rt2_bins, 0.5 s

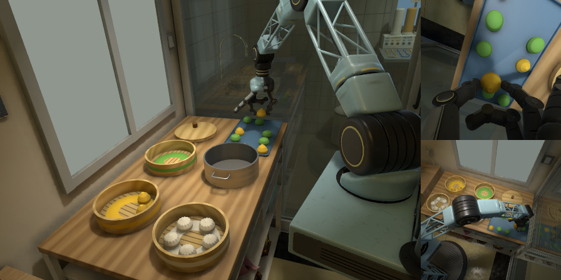R 631 -547 117, 3 1 -100, 83 55 4, 41, tips 0 -34 179, 30 127 155, 0 31 180, -30 -25 119. Camera 11 672 654, 55 -70 -45, -81 -58 -8

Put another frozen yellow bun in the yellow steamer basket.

0 149 220 132 128 127 44 211 128 129 127 128 128 128 128 128 128 128 128 128
